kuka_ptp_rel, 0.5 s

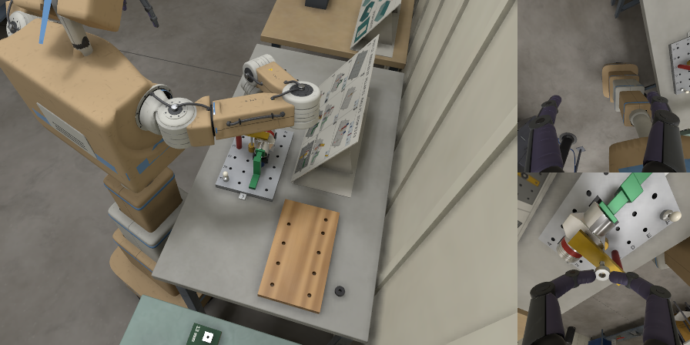R joints 92 48 -105 122 -68 -8 8, 338 -248 154, 9 16 -98, -90 43 -1, 17, tips 0 -19 130, 0 15 130. L joints 136 27 -108 108 -83 40 -104, 347 218 396, 0 0 -100, 0 -100 0, 126, tips 0 75 146, 0 -74 147. Torso joints 665. Base. Camera -347 -782 1207, 44 32 -84, 59 -81 0

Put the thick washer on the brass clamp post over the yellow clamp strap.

R: PTP_REL {A1 -2.59, A2 -0.27, A3 -0.77, A4 -1.63, A5 1.78, A6 -2.18, A7 -1.96}
R: GRIP(2.3)
